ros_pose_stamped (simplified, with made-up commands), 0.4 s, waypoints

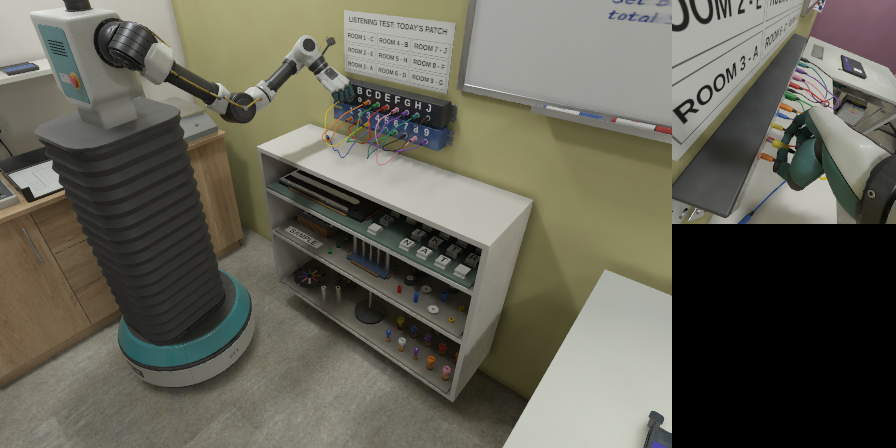R 573 -479 1036, 34 -5 -94, -17 -99 0, 0, tips 19 35 106, 19 56 109, 7 45 62, -10 43 55, -22 42 51. Base. Camera -638 -1296 1549, 66 48 -58, 57 -82 -3
pose: {position: {x: 0.5732, y: -0.4790, z: 1.0363}, orientation: {x: 0.981, y: -0.083, z: 0.177, w: 0.013}}
gripper: {position: 0.0002}
thumb: {thumb_x: 0.0192, thumb_y: 0.0354, thumb_z: 0.1057}
index: {index_x: 0.0191, index_y: 0.0558, index_z: 0.1087}
middle: {middle_x: 0.0066, middle_y: 0.0455, middle_z: 0.0623}
ring: {ring_x: -0.0102, ring_y: 0.0431, ring_z: 0.0554}
little: {little_x: -0.0220, little_y: 0.0422, little_z: 0.0507}
base: {forward: 0.0000, left: 0.0000, turn_left: 0.000}

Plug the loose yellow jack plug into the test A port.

pose: {position: {x: 0.5772, y: -0.4795, z: 1.0364}, orientation: {x: 0.981, y: -0.083, z: 0.177, w: 0.012}}
gripper: {position: 0.0000}
thumb: {thumb_x: 0.0215, thumb_y: 0.0475, thumb_z: 0.0991}
index: {index_x: 0.0211, index_y: 0.0440, index_z: 0.1010}
middle: {middle_x: 0.0066, middle_y: 0.0447, middle_z: 0.0625}
ring: {ring_x: -0.0108, ring_y: 0.0436, ring_z: 0.0554}
little: {little_x: -0.0213, little_y: 0.0415, little_z: 0.0507}
base: {forward: 0.0000, left: 0.0001, turn_left: 0.000}
